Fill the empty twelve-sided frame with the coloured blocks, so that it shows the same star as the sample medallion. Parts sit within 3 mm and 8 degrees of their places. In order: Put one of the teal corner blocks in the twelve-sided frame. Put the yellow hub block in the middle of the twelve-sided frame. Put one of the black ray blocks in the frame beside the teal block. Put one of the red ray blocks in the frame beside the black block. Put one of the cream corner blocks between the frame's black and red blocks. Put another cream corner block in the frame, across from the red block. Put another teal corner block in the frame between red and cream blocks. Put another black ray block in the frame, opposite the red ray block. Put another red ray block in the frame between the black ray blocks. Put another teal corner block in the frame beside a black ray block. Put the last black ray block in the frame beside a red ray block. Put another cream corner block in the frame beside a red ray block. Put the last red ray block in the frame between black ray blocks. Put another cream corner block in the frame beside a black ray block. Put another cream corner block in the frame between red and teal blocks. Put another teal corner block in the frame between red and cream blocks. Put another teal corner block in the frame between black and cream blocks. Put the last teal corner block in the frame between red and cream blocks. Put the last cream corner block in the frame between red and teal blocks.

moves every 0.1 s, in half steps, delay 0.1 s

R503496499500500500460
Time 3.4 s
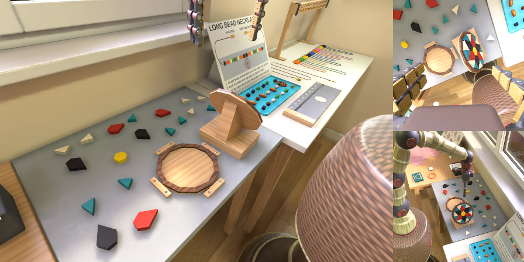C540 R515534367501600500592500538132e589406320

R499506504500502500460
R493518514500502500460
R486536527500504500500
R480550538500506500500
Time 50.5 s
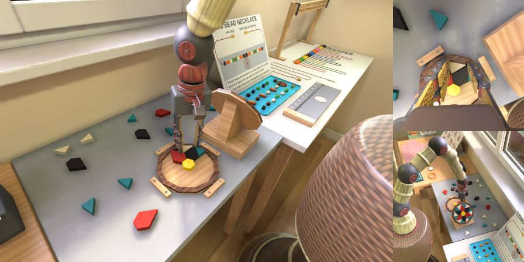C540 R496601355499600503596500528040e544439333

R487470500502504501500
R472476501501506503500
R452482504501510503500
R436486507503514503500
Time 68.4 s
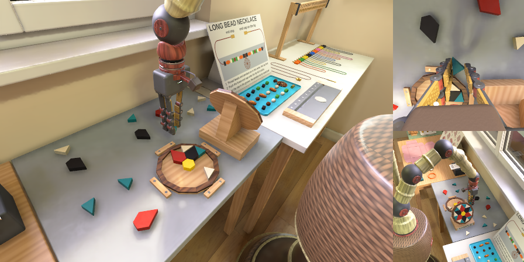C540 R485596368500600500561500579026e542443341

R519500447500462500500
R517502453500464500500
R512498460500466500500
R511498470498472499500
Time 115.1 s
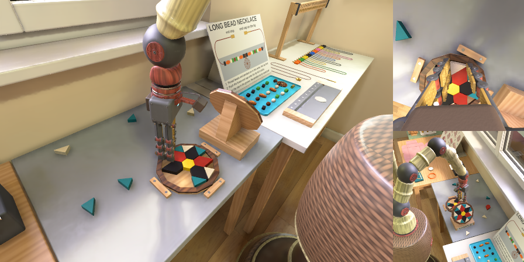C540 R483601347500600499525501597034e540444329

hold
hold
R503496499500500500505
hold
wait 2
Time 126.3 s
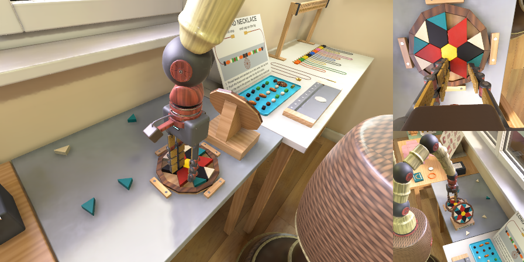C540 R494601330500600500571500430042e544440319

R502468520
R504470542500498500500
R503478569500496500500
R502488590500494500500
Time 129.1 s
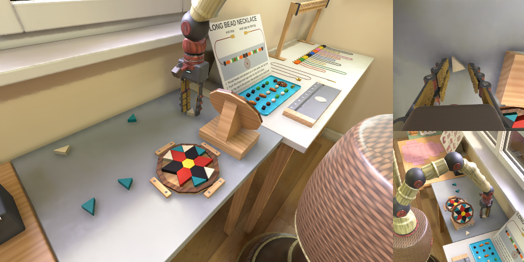C540 R498603404500600500581500442041e550453360

hold
hold
R502496501499500502485
hold
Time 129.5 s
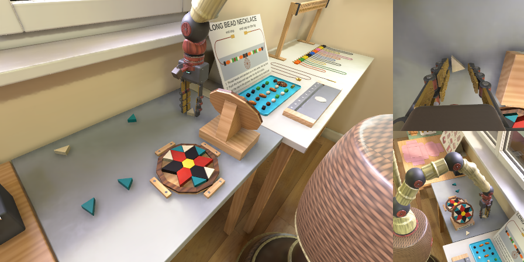C540 R498604404500600500581500442042e549453360

hold
hold
hold
hold
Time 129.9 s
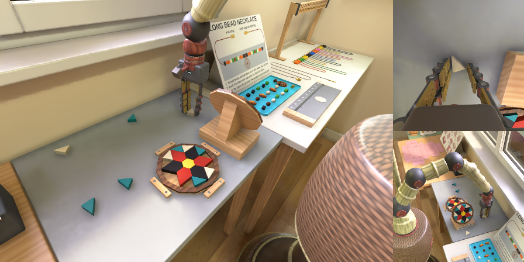C540 R498604404500600500581500442033e550453360

hold
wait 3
R503482499
R503470497500498500500
R500466487500490500500
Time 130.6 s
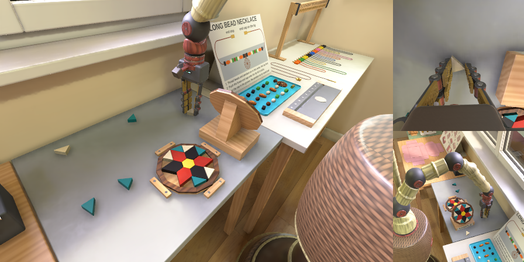C540 R499603404500600500581500442028e550452360

R497470471500480500500
R493474453500470500500
R490480437500464500500
R487486423500464500500
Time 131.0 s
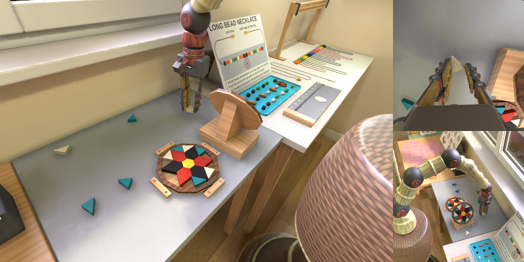C540 R498597398500600500588500453028e551447356

R486492412500464500500
R485496404500462500500
R483496398500462500500
R482498394500462500500
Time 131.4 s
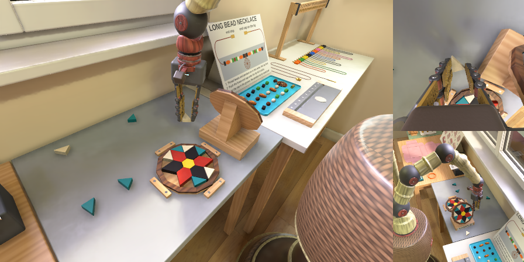C540 R494596380500600501598500479028e549443345

R483498392498460499500
R482500394498460499500
R482500396497462501500
R484500401497462501500
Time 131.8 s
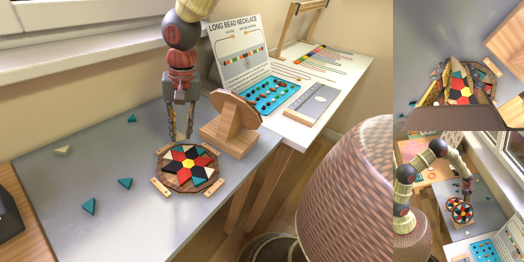C540 R490596357500600501600500509028e546441333

R486498408498462499500
R487498417500464500500
R487498428499466502500
R492498446497472501500
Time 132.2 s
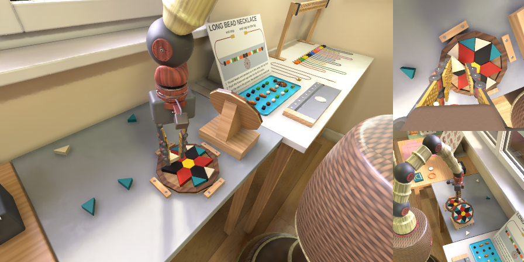C540 R487597338500600501593499536028e544440322

R495496466497478501500
R499496485
hold
R502496501498500499500
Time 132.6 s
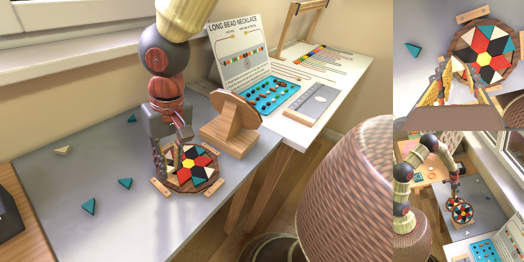C540 R485597329500600500586500551028e543440318

hold
hold
R501506498
R503514499
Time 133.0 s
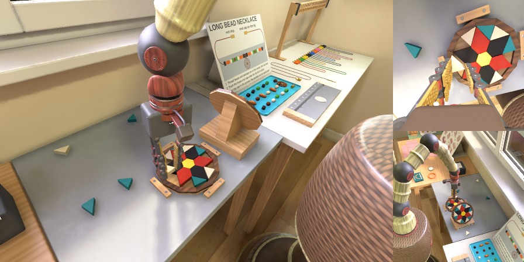C540 R485597329500600500586500551028e543440318

R504514501502498501500
R505510504
R506506502
R504504501
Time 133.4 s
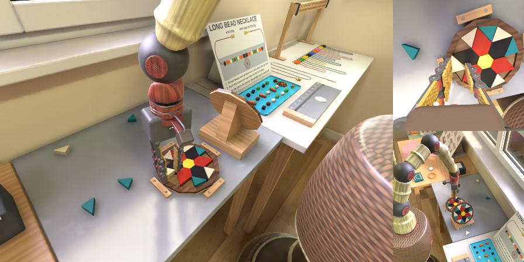C540 R485600330500600500586500552028e541442319

R503500499
hold
hold
hold
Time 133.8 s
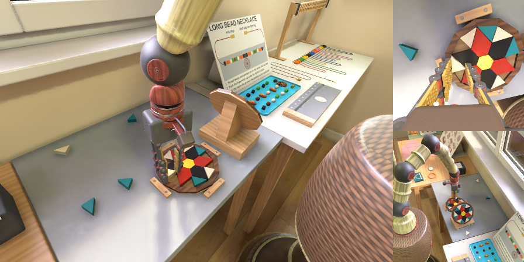C540 R485601330500600500586500552028e541443319

R502496501500500500505
hold
hold
hold
hold
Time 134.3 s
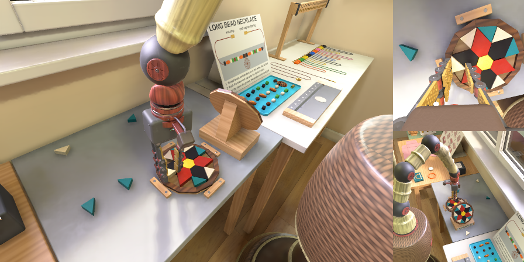C540 R485601330500600500586500552029e541443319

hold
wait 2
R503486499500500500508
R501474498
R484468503501496503500
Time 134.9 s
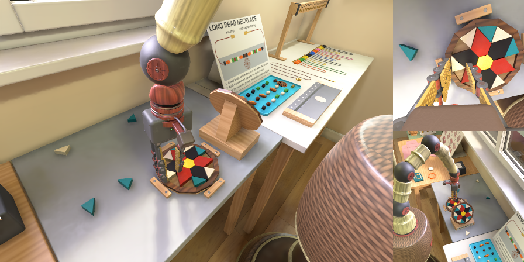C540 R485600330500600500586500552034e541442319

R467472510501490503500
R443478516504484501500
R428486519506478502500
R416494521507474505500
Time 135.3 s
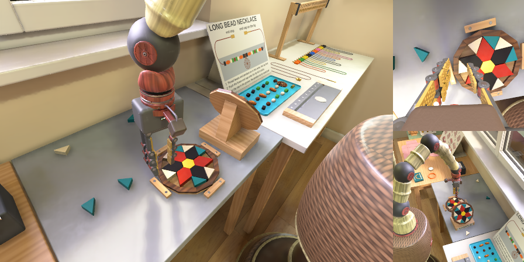C540 R478595332499600501582500557041e541441319

R412496522506472506500
R411496524506470508500
R408496525507470509500
R406498526507468509500
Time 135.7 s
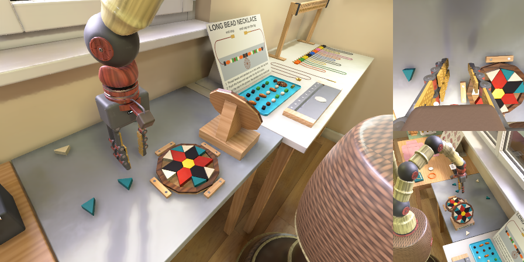C540 R459595337495600505568500573042e533448320

R404498525507466511500
R403498527507466511500
R405498528505468510500
R408498527505470510500
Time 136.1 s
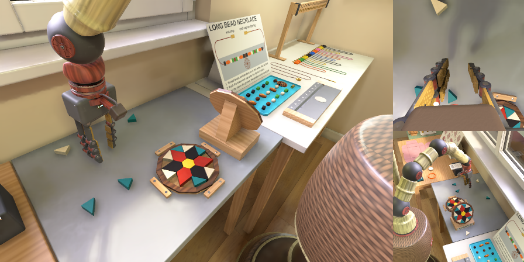C540 R438595342488599507549500587042e525458322

R413498524504470512500
R421496521502474511500
R432496518503478510500
R450496514502482507500
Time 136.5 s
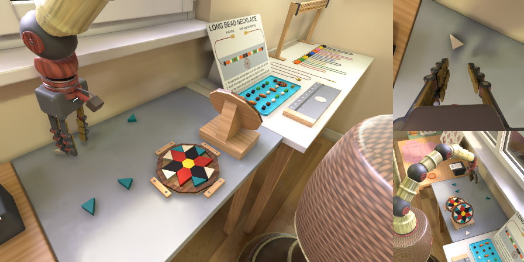C540 R418596348481598506529500596042e518469325

R471496509502486507500
R488494504
hold
hold
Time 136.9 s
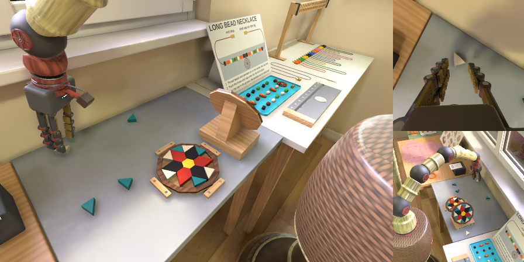C540 R410596350476597505519500598042e516474327

hold
R499510502
R496522505
R496530505
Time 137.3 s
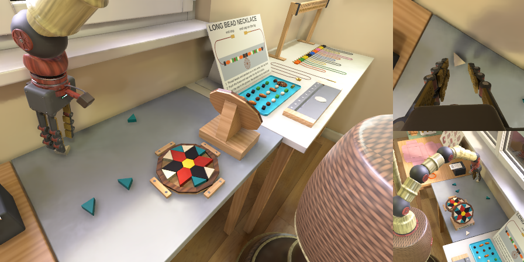C540 R410596350476597505519500598042e515475327

R494528504
R497522501
R498512499
R500502500
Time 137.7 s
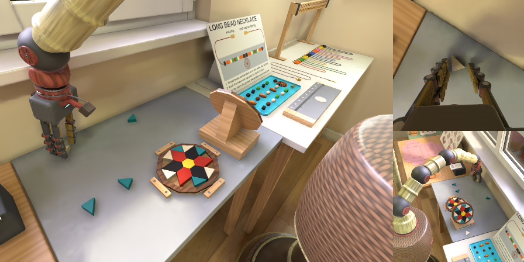C540 R408604351476597505519500598042e513481328

hold
hold
hold
R503496499500498500485
hold
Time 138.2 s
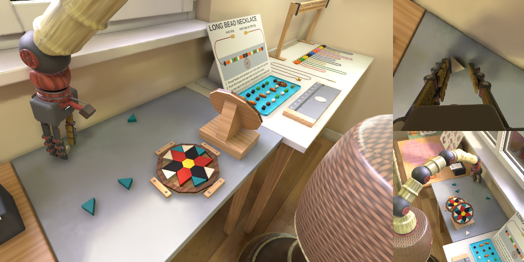C540 R408604352476597505519500598042e513482328

R503496499500500500500
hold
Re489506500
hold
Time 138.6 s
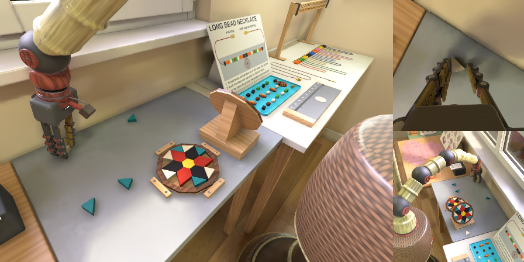C540 R408605352476597504519500598033e513482328

hold
R505496498
hold
hold
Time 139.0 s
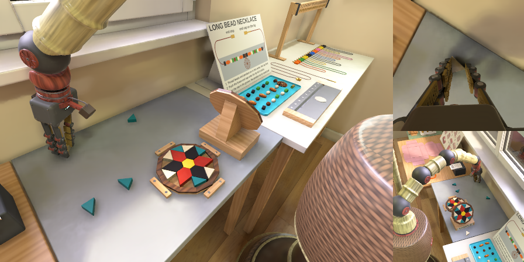C540 R408605352476597505519500598028e513481328

hold
R504490499
R507486498
R519486494
R533492486
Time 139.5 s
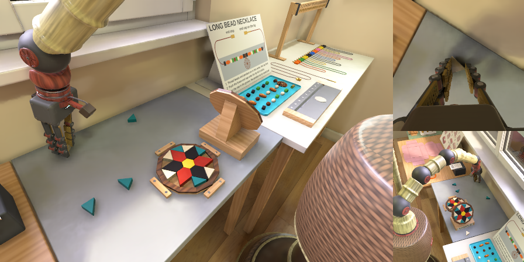C540 R409604351476597505519500598028e513480328

R548496479
R557496476
R550494479
R533496486
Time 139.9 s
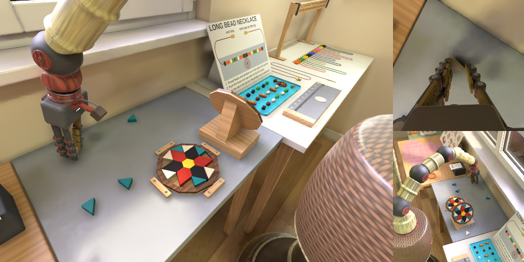C540 R417603348476597505519500598028e517472326

R515502495
R503506499
R500502500
hold
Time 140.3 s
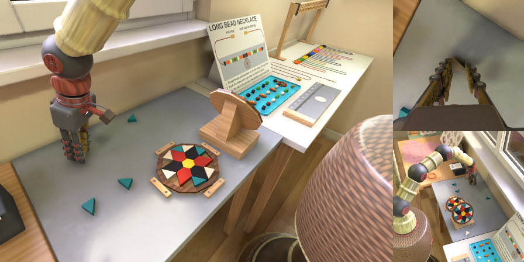C540 R421604346476597505519500598028e518470325

hold
hold
hold
R503494499
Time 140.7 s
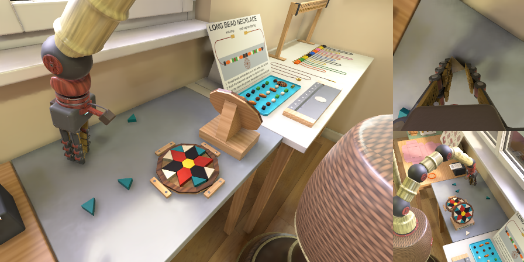C540 R421604346476597505519500598028e518470325

hold
hold
hold
R503496499500500500513
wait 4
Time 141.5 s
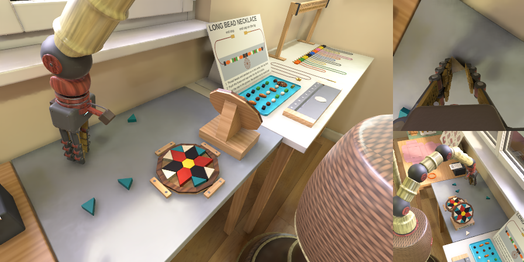C540 R421604346476597504519500598028e518470325

hold
hold
hold
hold
